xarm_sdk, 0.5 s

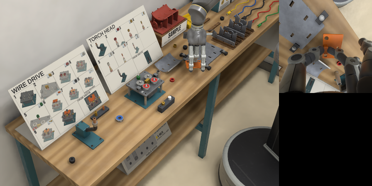R 400 -373 946, 2 4 -100, 43 90 5, 5, tips 0 -15 175, 30 95 176, 0 14 178, -30 95 176. Base. Camera 1447 955 2221, -35 -65 -68, -88 48 0
arm.set_servo_cartesian([400.3, -373.1, 945.9, 177.3, -0.1, 154.7])
arm.set_gripper_position(31)
arm.move_thumb(0.0, -14.9, 175.2)
arm.move_index(30.3, 95.4, 175.6)
arm.move_middle(0.0, 13.9, 177.5)
arm.move_ring(-30.3, 95.4, 175.6)
base.move(0.0, 0.0, 0.0)

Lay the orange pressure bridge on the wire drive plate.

arm.set_servo_cartesian([482.3, -362.5, 994.5, 177.3, 0.1, 118.9])
arm.set_gripper_position(0)
arm.move_thumb(0.0, 2.9, 166.4)
arm.move_index(30.3, 95.0, 175.8)
arm.move_middle(0.0, -14.1, 163.6)
arm.move_ring(-30.3, 95.0, 175.8)
